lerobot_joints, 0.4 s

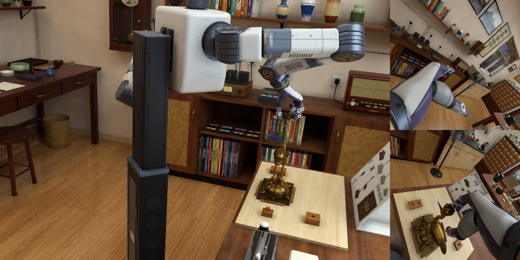R joints 98 35 -121 135 40 -82 117, 421 -113 329, 0 -1 -100, 100 -10 0, 50, tips 15 14 124, 24 79 125, 6 79 125, -10 41 65, -21 40 59. L joints -29 12 86 131 102 -67 43, 265 492 533, 79 -59 -14, -60 -80 -4, 96, tips 15 12 123, 21 -106 124, 4 -106 125, -13 -107 122, -28 -104 102. Torso joints 885. Base. Camera -566 -1277 782, 42 84 -34, 90 -43 6
{"right_j1.pos": 98.2, "right_j2.pos": 34.9, "right_j3.pos": -121.4, "right_j4.pos": 135.5, "right_j5.pos": 39.9, "right_j6.pos": -81.6, "right_j7.pos": 117.4, "right_grip.pos": 52, "right_thumb_x.pos": 15.2, "right_thumb_y.pos": 14.1, "right_thumb_z.pos": 123.9, "right_index_x.pos": 24.2, "right_index_y.pos": 79.0, "right_index_z.pos": 125.0, "right_middle_x.pos": 6.5, "right_middle_y.pos": 79.5, "right_middle_z.pos": 125.0, "right_ring_x.pos": -9.8, "right_ring_y.pos": 40.7, "right_ring_z.pos": 65.4, "right_little_x.pos": -21.4, "right_little_y.pos": 39.6, "right_little_z.pos": 59.0, "left_j1.pos": -29.4, "left_j2.pos": 12.4, "left_j3.pos": 85.8, "left_j4.pos": 130.5, "left_j5.pos": 102.5, "left_j6.pos": -67.5, "left_j7.pos": 42.9, "left_grip.pos": 100, "left_thumb_x.pos": 15.0, "left_thumb_y.pos": 12.0, "left_thumb_z.pos": 123.1, "left_index_x.pos": 21.1, "left_index_y.pos": -105.6, "left_index_z.pos": 124.2, "left_middle_x.pos": 4.0, "left_middle_y.pos": -106.2, "left_middle_z.pos": 125.3, "left_ring_x.pos": -12.6, "left_ring_y.pos": -106.9, "left_ring_z.pos": 121.5, "left_little_x.pos": -28.1, "left_little_y.pos": -104.4, "left_little_z.pos": 102.2, "t1.pos": 885.2, "forward.pos": 0.0, "left.pos": 0.0, "turn_left.pos": 0.0}

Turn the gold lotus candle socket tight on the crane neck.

{"right_j1.pos": 110.3, "right_j2.pos": 45.7, "right_j3.pos": -136.3, "right_j4.pos": 132.3, "right_j5.pos": 36.1, "right_j6.pos": -35.6, "right_j7.pos": 71.6, "right_grip.pos": 52, "right_thumb_x.pos": 15.3, "right_thumb_y.pos": 14.2, "right_thumb_z.pos": 123.9, "right_index_x.pos": 24.2, "right_index_y.pos": 78.9, "right_index_z.pos": 125.0, "right_middle_x.pos": 6.5, "right_middle_y.pos": 79.6, "right_middle_z.pos": 124.9, "right_ring_x.pos": -9.9, "right_ring_y.pos": 40.7, "right_ring_z.pos": 64.8, "right_little_x.pos": -21.2, "right_little_y.pos": 39.6, "right_little_z.pos": 58.2, "left_j1.pos": -29.3, "left_j2.pos": 12.2, "left_j3.pos": 85.5, "left_j4.pos": 130.3, "left_j5.pos": 102.4, "left_j6.pos": -67.5, "left_j7.pos": 42.6, "left_grip.pos": 100, "left_thumb_x.pos": 15.0, "left_thumb_y.pos": 12.0, "left_thumb_z.pos": 123.1, "left_index_x.pos": 21.1, "left_index_y.pos": -105.6, "left_index_z.pos": 124.2, "left_middle_x.pos": 4.0, "left_middle_y.pos": -106.2, "left_middle_z.pos": 125.3, "left_ring_x.pos": -12.6, "left_ring_y.pos": -106.9, "left_ring_z.pos": 121.5, "left_little_x.pos": -28.2, "left_little_y.pos": -104.4, "left_little_z.pos": 102.2, "t1.pos": 886.8, "forward.pos": 0.0, "left.pos": 0.0, "turn_left.pos": 0.0}
